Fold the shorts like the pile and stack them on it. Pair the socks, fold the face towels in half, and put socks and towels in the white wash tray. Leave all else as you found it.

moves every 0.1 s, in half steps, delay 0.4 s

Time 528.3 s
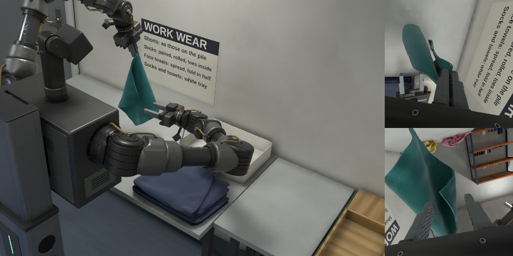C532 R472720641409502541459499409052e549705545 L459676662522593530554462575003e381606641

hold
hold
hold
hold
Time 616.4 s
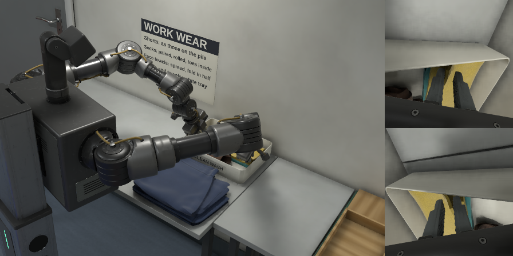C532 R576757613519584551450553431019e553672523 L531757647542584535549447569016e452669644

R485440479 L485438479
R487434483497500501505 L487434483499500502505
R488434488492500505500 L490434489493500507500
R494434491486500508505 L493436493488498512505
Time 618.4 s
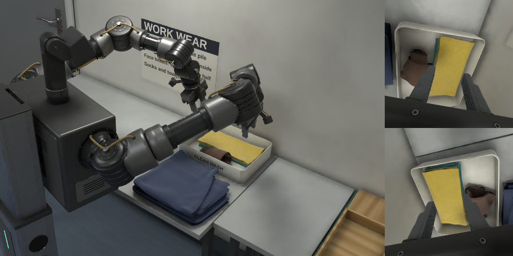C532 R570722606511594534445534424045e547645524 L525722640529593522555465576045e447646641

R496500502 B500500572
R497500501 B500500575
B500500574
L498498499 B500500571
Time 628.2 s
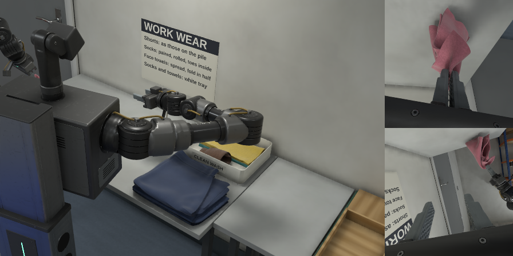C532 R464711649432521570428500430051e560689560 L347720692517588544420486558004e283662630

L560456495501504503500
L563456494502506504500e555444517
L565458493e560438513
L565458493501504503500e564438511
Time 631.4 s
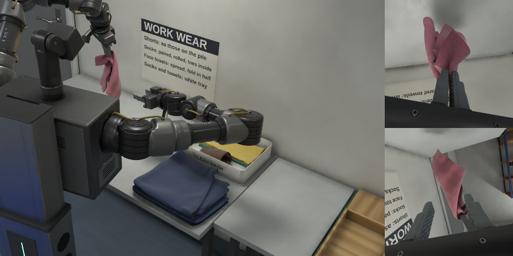C532 R464711648432521570428500430051e560689560 L428683679507593537436476573004e365612634

hold
hold
hold
hold
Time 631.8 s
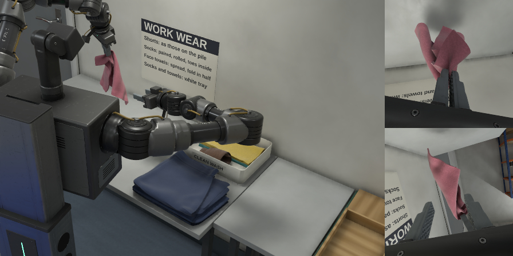C532 R464711648432521570428500430051e560689560 L428683679507593537436476573004e365612634

hold
hold
hold
L501500498500510504500
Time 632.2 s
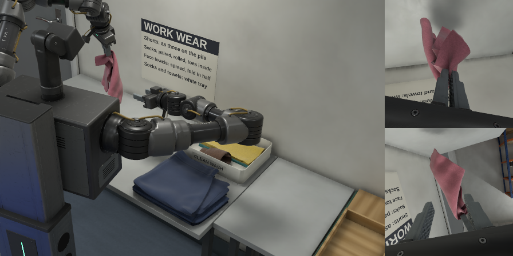C532 R464711648432521570428500430051e560689560 L428683679507593537436476573004e365612634

L503500499500520507500
L503498499501530510500
L503498499501534510500
L503500499500536512500
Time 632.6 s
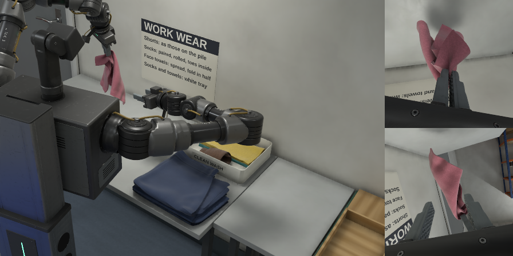C532 R464711648432521570428500430051e560689560 L428683679507593537439475575004e365612633

L504502498500538512500
L506500499502544513500
L506500499501548514500e501492491
L506500499501550514500
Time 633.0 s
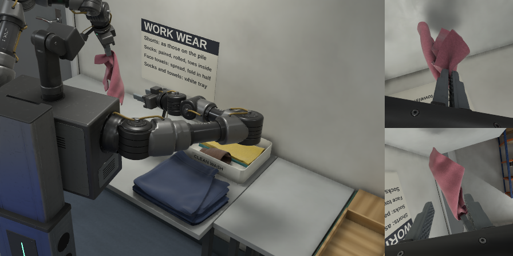C532 R464711648432521570428500430051e560689560 L429683679509593535457472586004e365612633

L507500497502552515500
L507500497503554514500
L506500499502556515500
L506500499502560515500
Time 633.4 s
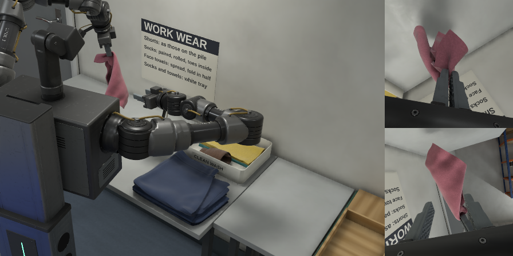C532 R464711648432521570428500430051e560689560 L430684679511594532492469595004e365611632

L506500499502562515500e501492491
L507502497505564515500
L507500497505568515500
L507502497505570515500e496506507
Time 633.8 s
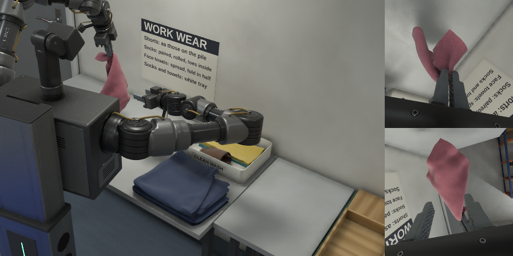C532 R464711649432521570428500430051e560689560 L431684679513595529532468589004e365610631

L507500500506570513500
L507502500506570513500
L507500500506570513500e499506506
L507500497509572512500
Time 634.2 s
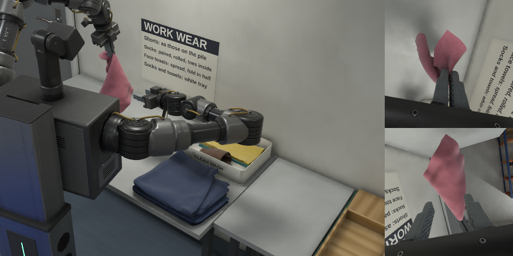C532 R464711648432521570428500430051e560689560 L433684678516595525571471564004e365609630

L508502498509574512500
L508502498510576511500e499502502
L508500498508574510500e498508508
L508500498509576508500
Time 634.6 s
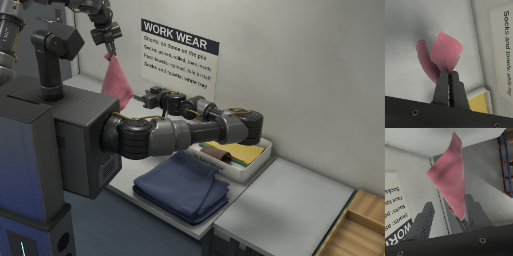C532 R464711648432521570428500430051e560689560 L434684678518596522593476528004e365610632

L508500498511576509500e499508509
L507502497511576509500
L507502497512574507500
L508500498513574506500e499504506
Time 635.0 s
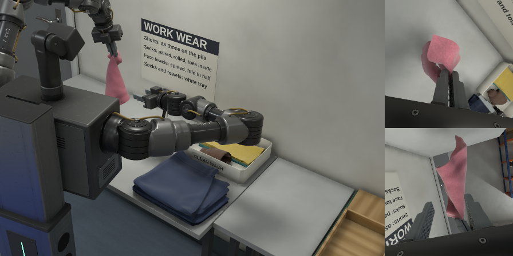C532 R464711648432521570428500430051e560689560 L436684678522596518596482478004e364611632

L508500498513572506500
L508500498513570506500
L507502500512570503500e499508509
L508500498512572503500
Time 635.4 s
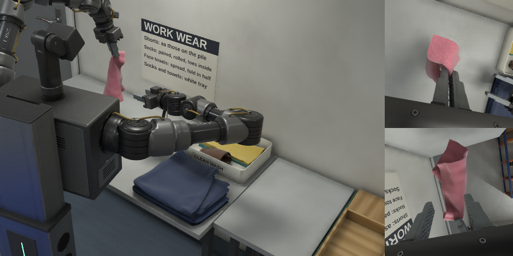C532 R464711648432521570428500430051e560689560 L437685677525596513569492428004e364612633

L506502499513568501500
L506500499513566501500e499506506
L507500497513564501500
L507500497513562501500
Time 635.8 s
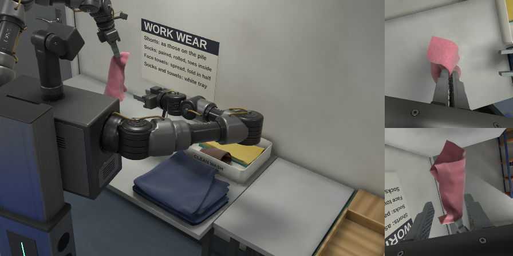C532 R464711648432521570428500430051e560689560 L439685677527596509534499406004e364613635

L507502497514560499500e500504504
L507500497513558498500
L506500499513556498500
L504500500513552498500
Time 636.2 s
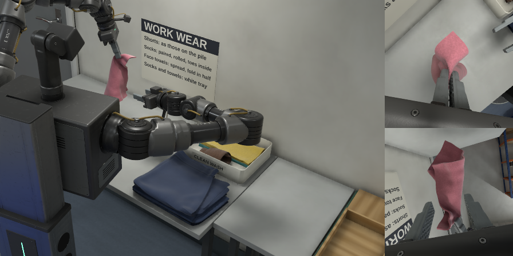C532 R464711649432521570428500430051e560689560 L440685677530595505486510402004e364614635

L506502499513550498500e500506507
L506500499513546498500
L504500498511544497500e499508509
L503500499510540499500
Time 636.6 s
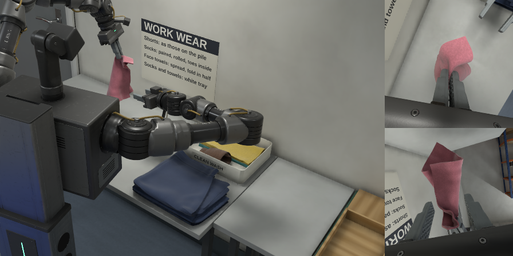C532 R464711649432521570428500430051e560689560 L441685677532595502451518415004e364614635

L503500499508536498500
L503500499508532498500
L503500499508526498500e496508507
L501500498506518499500
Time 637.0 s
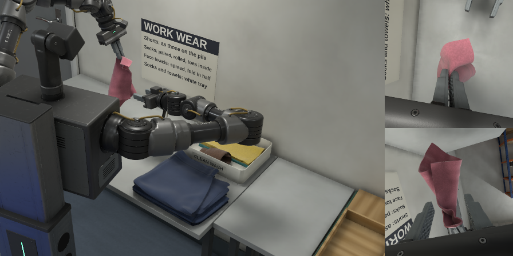C532 R464711649432521570428500430051e560689560 L442686676533594500431524431004e364615637

hold
hold
hold
hold
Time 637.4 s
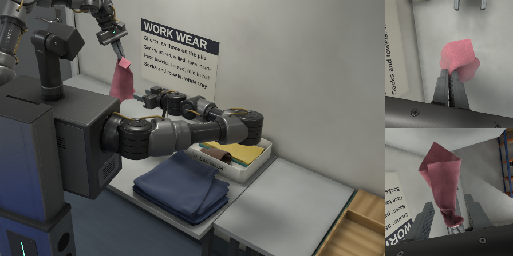C532 R464711649432521570428500430051e560689560 L443686676534594498420528447004e364616638

hold
hold
hold
hold
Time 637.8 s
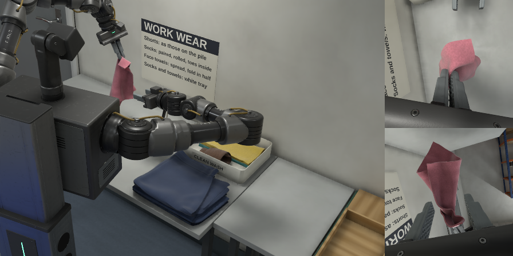C532 R464711648432521570428500430051e560689560 L443686676534594498420528447004e364616638

hold
hold
hold
hold
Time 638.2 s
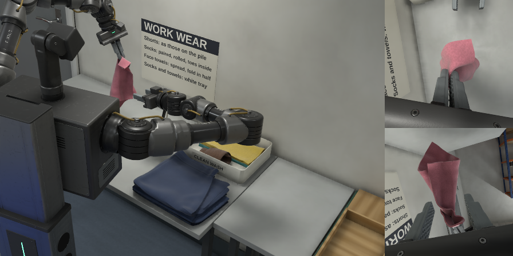C532 R464711648432521570428500430051e560689560 L443686676534594498420528447004e364616638

hold
hold
hold
hold
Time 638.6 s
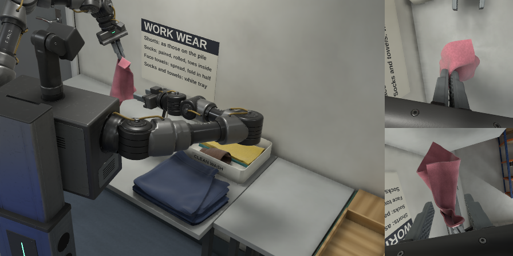C532 R464711648432521570428500430051e560689560 L443686676534594498420528447004e364616638

hold
R498506508502494504500 L498496499503504499500
R497512517505488508500 L497492501503510499500
R495516523505482510500 L496490500504512500500
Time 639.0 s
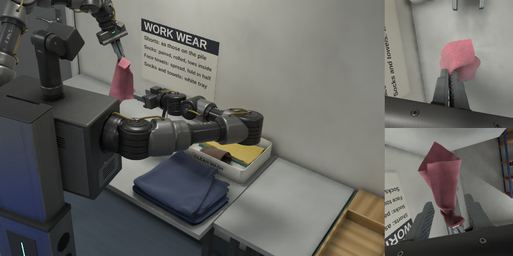C532 R464711648432521570428500430051e560689560 L443686676534594498420528447004e364616638

R495516523505482510500 L496492500504512500500
R495516520506482509500e487516520 L497492498504512500500
R495514520508482510500 L496490500504514500500
R495514520505482510500 L496490500504514500500
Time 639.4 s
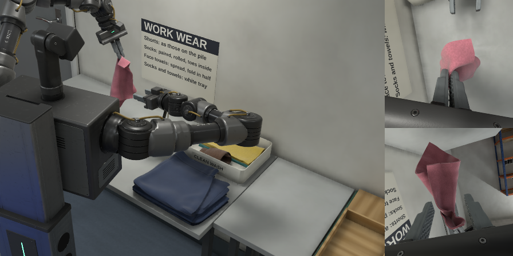C532 R463713652425516564435498424051e559693561 L442685676534594498417529452004e364615637

R496516521505482510500 L496490500506512499500
R496516521505482510500 L497492498506512499500
R496516521505482510497 L496490500504512500500
R495516520505482510500 L496490500503512499500
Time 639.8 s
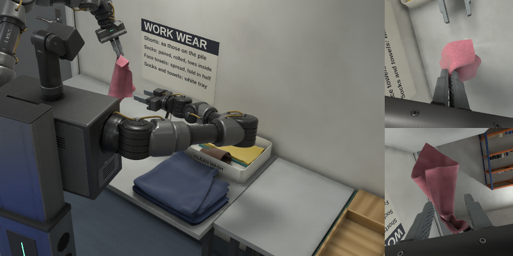C532 R463716655418509556443498418051e557696566 L441683676534594498414530459004e364614636

R496516521505484510500 L496490500503512499500
R496516521505484510500 L496492500504512500500
R496514521506482509500 L496492500504512500500
R496514521506482509500 L497490498506512499500
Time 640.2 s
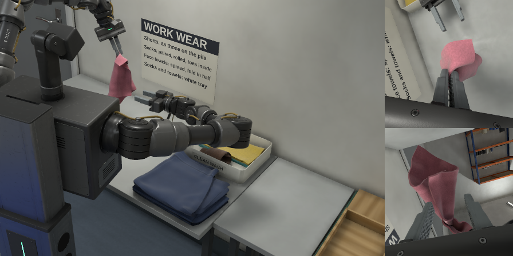C532 R462719660411501545455497411048e552701571 L441681676534594498411531466004e363613635

R496516521505482510500 L497490498506512499500
R496516521505484510500 L494492499504512500500
R497516520505484510500 L496492500504512500500
L498494499503508499500
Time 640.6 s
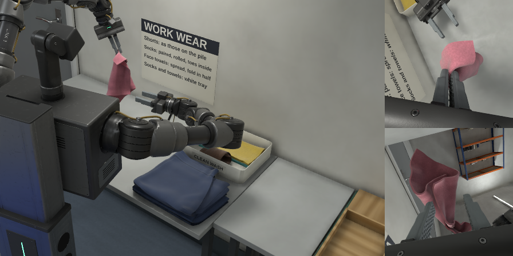C532 R461722664406492533467499406048e546707577 L440679676534594498409533475004e363612634

hold
R500500500500500500500 L498500499500502500500
R500500500
hold
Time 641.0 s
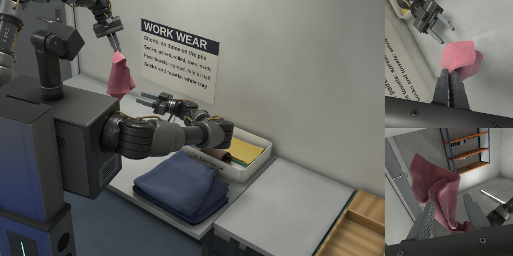C532 R461725667404486524476500403048e539712583 L439678676534594499407533482004e362611632

L500500500
hold
hold
hold
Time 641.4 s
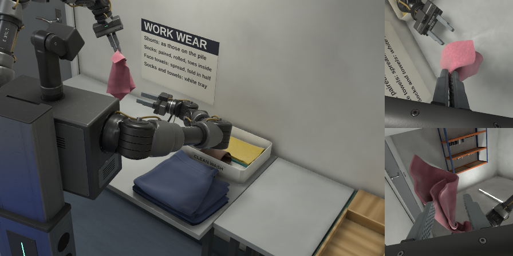C532 R461725667404486524476500403048e538712583 L439678676534594498407533482004e362611633

hold
hold
hold
hold
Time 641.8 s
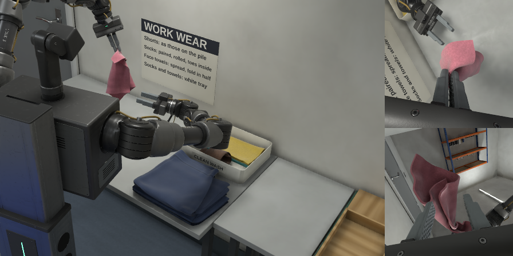C532 R461725667404486524476500403048e538712583 L439678676534594498407533482004e362611633

hold
hold
hold
hold
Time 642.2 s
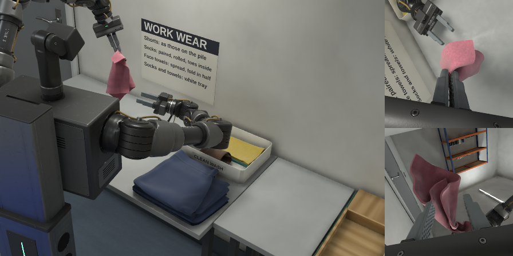C532 R461725667404486524476500403048e538712583 L439678676534594498407533482004e362611633

hold
hold
hold
hold
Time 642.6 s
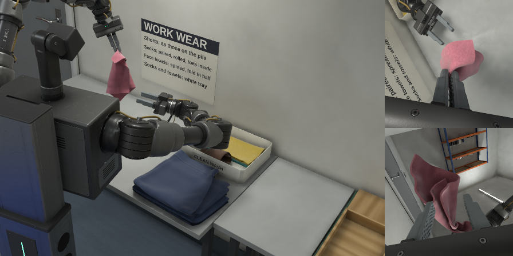C532 R461725667404486524476500403048e538712583 L439678676534594498407533482004e362611633

hold
hold
hold
R485494509
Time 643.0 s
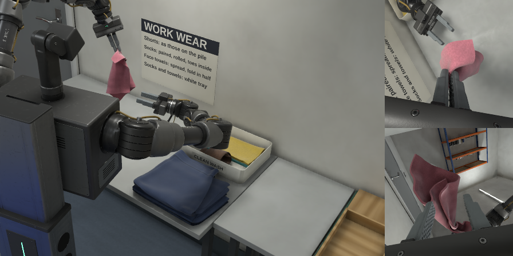C532 R461725667404486524476500403048e538712583 L439678676534594498407533482004e362611633

R471490520500500500496
R462488528
R460490527500500500494
R458490523
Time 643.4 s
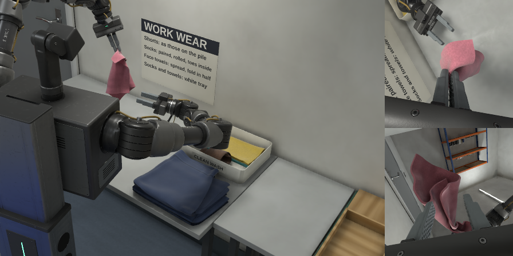C532 R459724668404486524476500403048e538712584 L439678676534594498407533482004e362611633

R453490518
R449490513
R448490508
R466494502
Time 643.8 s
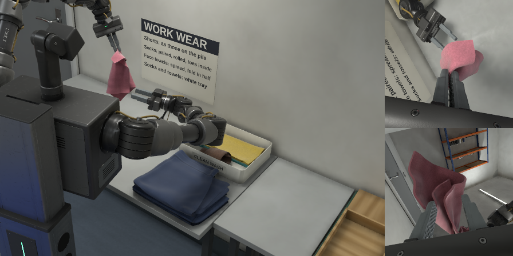C532 R452722673404486524476500403042e532712589 L439678676534594498407533482004e362611633

R486498501
hold
R501500498500500500460
R501500498500500500460
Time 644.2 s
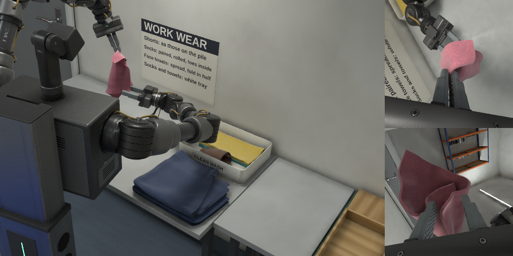C532 R443721675404486524476500403042e528712593 L439678676534594498407533482004e362611633

R500498500500500500460
R498498499500500500467
hold
R500500500
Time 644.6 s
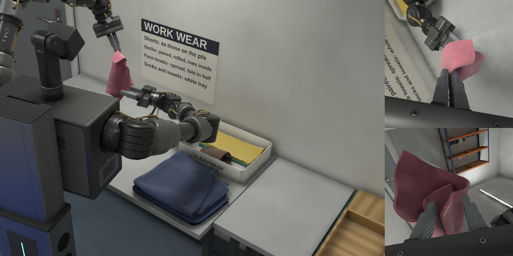C532 R443721675404486524476500403026e528712593 L439678676534594498407533482004e362611633

hold
R500500500
hold
hold
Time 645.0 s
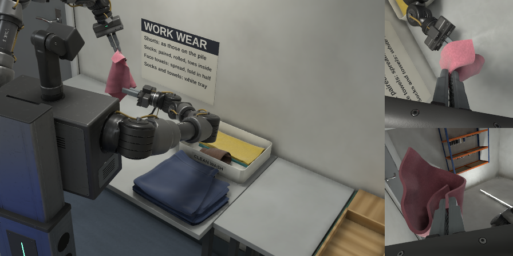C532 R443721675404486524475500403003e528712593 L439678676534594498407533482004e362611633

hold
hold
hold
hold
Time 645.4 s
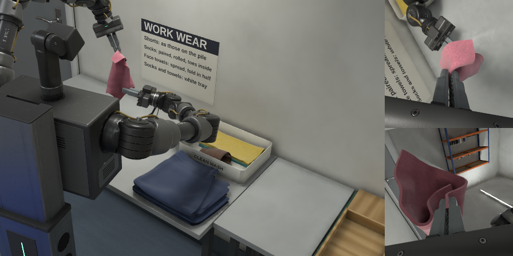C532 R443721675404486524476500403003e528712593 L439678676534594498407533482004e362611633

hold
R516492489497504486500 L497500501498500496500
R532484478494508475500e561428477 L496500502494498494500
R546476472492512467500 L493500503491498492500
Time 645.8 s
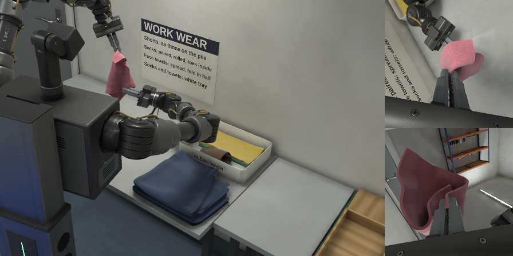C532 R443721675404486524476500403003e528712593 L439678676534594498407533482004e362611633

R541478471490512466500 L494500501491498492500
R539476475491514464500 L495500504492498490500
R537474478491514464500 L495502504492498490500
R534472479490512466500 L495502504494498491500
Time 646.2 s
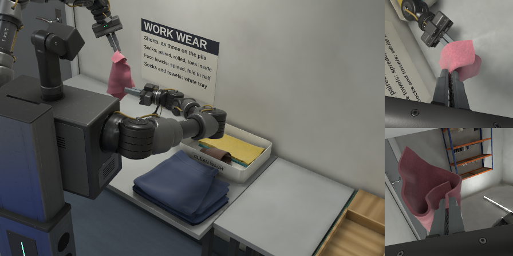C532 R448718672404500529471500404003e537701589 L439678676537593495409535480004e360612634

R534468479490512466500 L493502503493498493500
R531466479490512466500 L495504504491498492500
R529464480491514464500 L495504504491498492500
R525464482490514466500 L495506504492498490500
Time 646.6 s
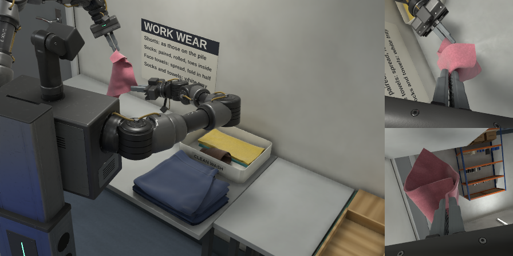C532 R456713667411526537462503408003e546684583 L438679677543590491411540476004e356615637

R522462483490514466500 L493504503492498490500
R520460487490512466500e482404491 L493506503492498490500
R516458489491512464500 L493506503492498490500
R515458491491512464500 L493506503491498492500
